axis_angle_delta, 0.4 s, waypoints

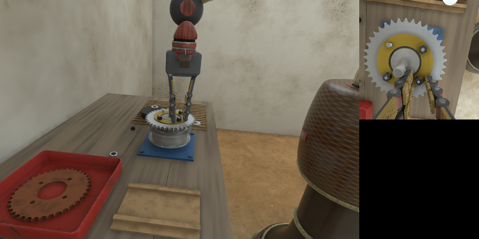R 610 198 126, 0 0 -100, -94 -35 0, 22. Camera 465 744 356, 23 -89 -40, -96 -28 6

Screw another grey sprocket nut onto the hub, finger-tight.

position: 0.0 0.1 0.1; rotation: 0.00 0.00 1.00 47.3
